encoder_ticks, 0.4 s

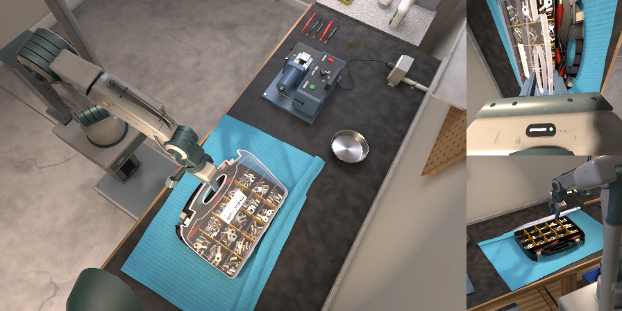R joints 25 15 31 110 -14 39 -77, 571 5 234, 33 -1 -94, -94 1 -33, 33. Torso joints 572. Camera 793 -205 1124, -22 34 -91, 83 55 1
2337,2219,2395,3295,1887,2491,1173,33,572

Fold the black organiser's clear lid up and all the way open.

2362,2234,2397,3261,1910,2362,1164,28,572
